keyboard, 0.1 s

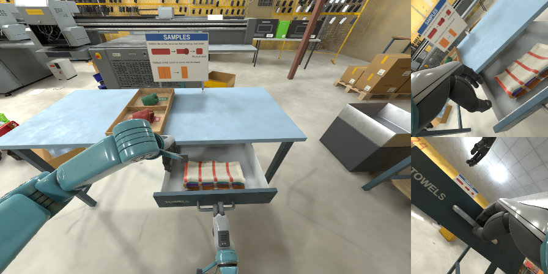R 45 567 206, -2 58 81, -1 -81 58, 1, tips 15 41 123, 22 56 125, 4 57 125. L -118 376 293, 0 100 0, 2 0 -100, 45, tips 15 -16 124, 21 -77 125, 4 -77 125. Base. Head 0 42. Camera 1299, 0 67 74, 100 0 0

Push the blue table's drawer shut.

R> x1 L> x1
